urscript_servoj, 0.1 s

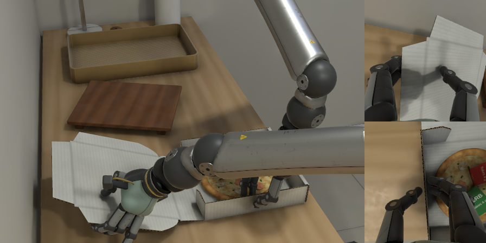R joints 95 -12 -116 94 -69 -18 -74, 477 104 49, 38 -1 -93, 0 -100 1, 12, tips 0 -15 145, 23 15 146, 0 15 146, -23 92 138. L joints 74 27 -92 63 -27 -8 -153, 807 96 81, 62 -40 -67, -16 -91 39, 60, tips 0 40 145, 23 -37 146, 0 -38 146, -23 -103 129. Torso joints 790. Base. Camera 818 842 791, -19 -81 -56, -97 23 -1
servoj([1.6634, -0.2062, -2.0312, 1.6365, -1.2016, -0.3146, -1.2888]) # right
rq_move(230) # right
set_thumb([0.000, -0.015, 0.145]) # right
set_index([0.023, 0.015, 0.146]) # right
set_middle([0.000, 0.015, 0.146]) # right
set_ring([-0.023, 0.092, 0.138]) # right
servoj([1.2940, 0.4784, -1.6031, 1.1080, -0.4709, -0.1345, -2.6657]) # left
rq_move(134) # left
set_thumb([0.000, 0.040, 0.145]) # left
set_index([0.023, -0.037, 0.146]) # left
set_middle([0.000, -0.038, 0.146]) # left
set_ring([-0.023, -0.103, 0.129]) # left
set_torso([0.790])
set_base([0.000, 0.000, 0.0000])

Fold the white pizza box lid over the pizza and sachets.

rq_move(188) # right
set_thumb([0.000, -0.028, 0.145]) # right
set_index([0.023, 0.027, 0.146]) # right
set_middle([0.000, 0.026, 0.146]) # right
set_ring([-0.023, 0.099, 0.132]) # right
servoj([1.2949, 0.4784, -1.6036, 1.1096, -0.4719, -0.1372, -2.6657]) # left
set_thumb([0.000, 0.039, 0.145]) # left
set_index([0.023, -0.037, 0.147]) # left
set_base([0.000, 0.000, -0.0002])
